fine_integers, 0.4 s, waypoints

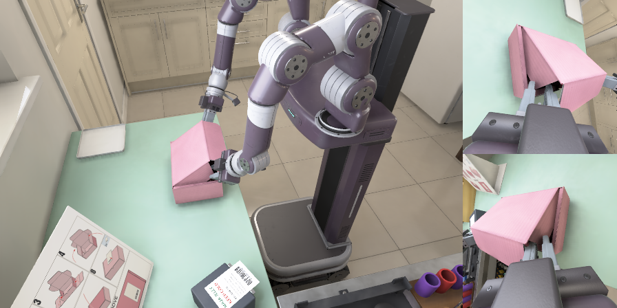R 406 -111 121, 42 56 -72, 29 -83 -48, 14. L 403 111 115, 41 -58 -71, -30 -81 50, 22. Base. Camera 469 799 833, -12 -72 -68, -98 20 -3
40596,-11076,12073,-24706,-2168,-6696,1393,40324,11109,11524,24498,-2228,6620,2167,0,0,0

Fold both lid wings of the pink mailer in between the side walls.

40595,-11030,11991,-24634,-2185,-6639,1068,39199,12784,14118,24533,-2992,6382,2150,2,5,-2
